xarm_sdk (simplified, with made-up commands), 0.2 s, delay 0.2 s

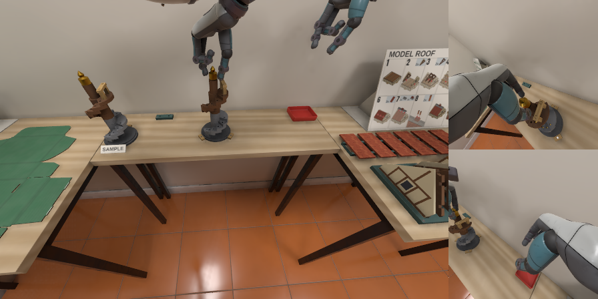R 788 -344 306, -10 27 -96, 94 34 0, 22, tips 21 28 153, 23 88 155, 9 54 93. L 760 -2 245, 2 3 -100, -56 -83 -3, 20, tips 22 -30 153, 22 -86 155, 9 -55 92. Base. Camera 255 -6 433, 68 -4 -73, -6 -100 0
right.set_servo_cartesian([788.0, -344.1, 305.5, -179.9, -16.9, 109.6])
right.set_gripper_position(159)
right.move_thumb(20.9, 28.5, 152.9)
right.move_index(22.5, 88.4, 154.8)
right.move_middle(8.7, 53.9, 93.2)
left.set_servo_cartesian([759.9, -1.7, 245.2, -178.1, -0.2, -33.9])
left.set_gripper_position(146)
left.move_thumb(21.6, -29.5, 153.0)
left.move_index(22.3, -86.3, 154.9)
left.move_middle(9.0, -54.6, 92.3)
base.move(0.0, 0.0, 0.0)

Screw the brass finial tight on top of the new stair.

right.set_servo_cartesian([788.4, -343.5, 305.6, -179.9, -16.9, 109.6])
right.move_thumb(21.0, 29.1, 152.9)
right.move_index(22.3, 87.9, 154.4)
right.move_middle(8.7, 54.5, 92.6)
left.set_servo_cartesian([760.2, -1.5, 245.0, -177.8, 0.6, -34.5])
left.set_gripper_position(114)
left.move_thumb(21.6, -33.5, 153.0)
left.move_index(23.3, -81.2, 154.9)
left.move_middle(8.9, -53.9, 92.0)
